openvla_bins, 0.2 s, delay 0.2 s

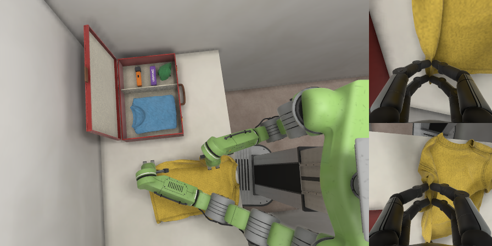R 128 177 1135, 7 31 95, 17 93 -32, 0, tips 18 -9 144, 18 6 143, -18 8 144, -18 -8 144. L -171 233 1184, -9 5 99, 13 99 -4, 0, tips 18 9 145, 18 -6 144, -18 -9 146, -18 5 143. Base. Camera 1257, -1 -19 -98

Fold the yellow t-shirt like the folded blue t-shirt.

129 137 129 126 131 141 0 128 128 128 128 128 128 128 128 128 128 128 128 128 132 128 130 127 128 0 128 128 128 128 128 128 128 128 128 128 128 128 128 128 128
